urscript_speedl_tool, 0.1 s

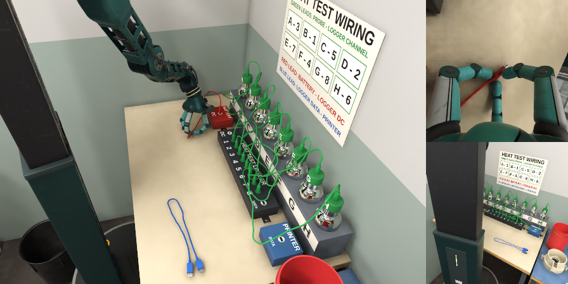R -83 792 961, -17 85 -49, -96 -26 -12, 19, tips 0 -18 136, 16 9 136, -15 9 136. Base. Camera 797, 1 65 76, 100 -1 0

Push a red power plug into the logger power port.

speedl(in_tool([0.000, 0.000, 0.000, 0.00, 0.00, 0.00]), a=5)
rq_move(234)
set_thumb([0.000, 0.021, 0.000])
set_index([-0.020, -0.010, 0.000])
set_middle([0.020, -0.010, 0.000])
set_base([0.000, 0.000, 0.00])
